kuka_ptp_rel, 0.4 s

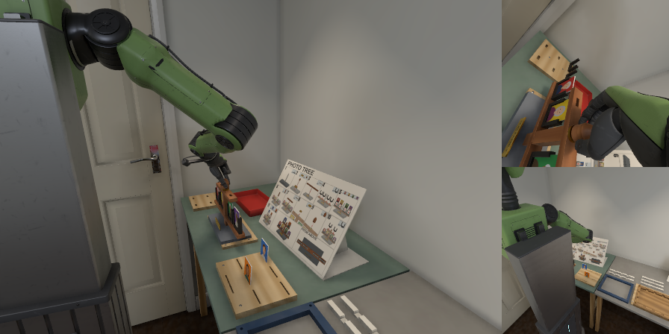R joints -29 50 114 -61 41, 339 -447 202, -9 -38 -92, 97 -24 0, 20, tips 14 29 124, 24 65 125, 6 64 126, -10 41 58. Torso joints 914. Base. Camera -659 -306 558, 93 -23 -28, -25 -97 -3

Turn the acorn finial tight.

PTP_REL {A1 10.18, A2 -6.71, A3 -2.58, A4 -21.20, A5 20.66}
GRIP(5.7)
SET_ring({ring_x 0.0, ring_y 0.8, ring_z -1.7})
